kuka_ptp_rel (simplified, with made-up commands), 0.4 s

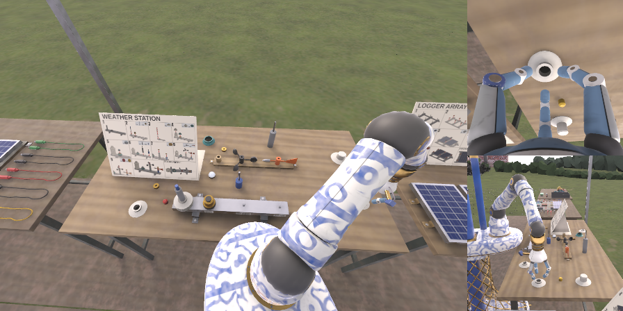R joints 59 47 -18 89 17 47 -114, 230 -494 54, -1 0 -100, 85 52 0, 48, tips 0 -32 147, 27 16 147, -28 16 146. Torso joints 585. Base. Head -14 50. Camera 14 132 755, 62 -16 -77, -25 -97 0

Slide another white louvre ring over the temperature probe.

PTP_REL {A1 0.52, A2 1.96, A3 0.75, A4 -0.01, A5 0.40, A6 -2.01, A7 -0.29}
GRIP(47.9)
